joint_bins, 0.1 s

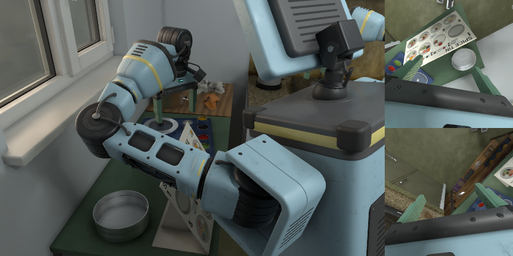R joints 13 117 11 98 118 -96 12, 354 -508 454, 0 0 -100, 0 100 0, 110. L joints 112 32 -67 103 -75 115 -104, 408 145 449, 0 1 -100, 0 100 1, 110. Torso joints 497. Base. Camera -242 612 832, 68 -55 -48, -63 -78 0

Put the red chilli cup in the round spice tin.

128 128 128 128 128 128 128 255 128 128 128 128 128 128 128 255 128 135 116 127
